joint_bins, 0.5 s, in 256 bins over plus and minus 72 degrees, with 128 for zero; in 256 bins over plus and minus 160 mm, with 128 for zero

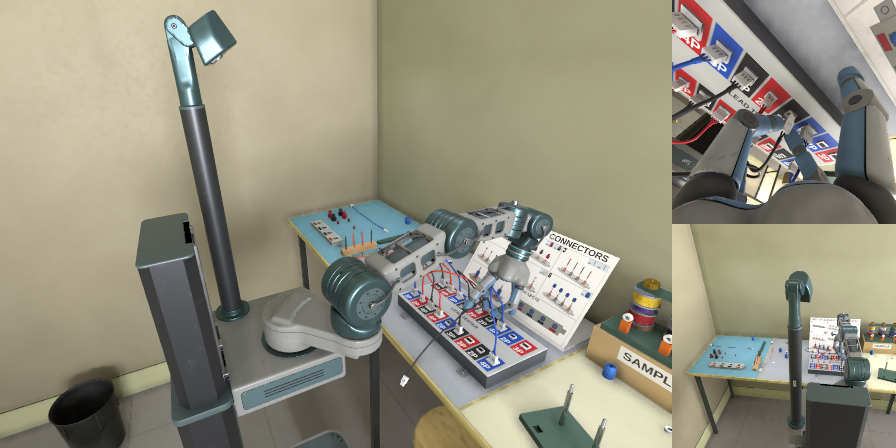R joints 48 -54 69 36 17 99 79, 605 -89 82, -40 0 -91, 0 -100 0, 8, tips 0 -13 157, 97 0 156, 0 14 157, -97 0 156. Torso joints 593. Base. Camera -102 -696 731, 35 85 -40, 91 -40 -5

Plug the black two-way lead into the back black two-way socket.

116 140 111 162 127 110 129 0 128 128 128 128 128 128 128 128 128 128 128 128 130 128 128 128
